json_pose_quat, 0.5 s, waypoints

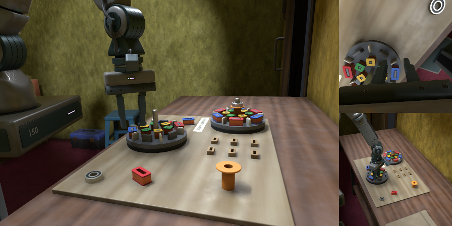R 431 -68 883, 0 0 -100, -91 -42 0, 35. Camera 578 -614 1042, -10 96 -25, 99 9 -5
{"arm": {"position": [0.431, -0.068, 0.883], "rotation": [0.001, 0.844, -0.536, -0.002], "gripper": 0.035}}

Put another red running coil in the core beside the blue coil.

{"arm": {"position": [0.474, -0.201, 0.857], "rotation": [0.001, 0.920, -0.392, -0.005]}}
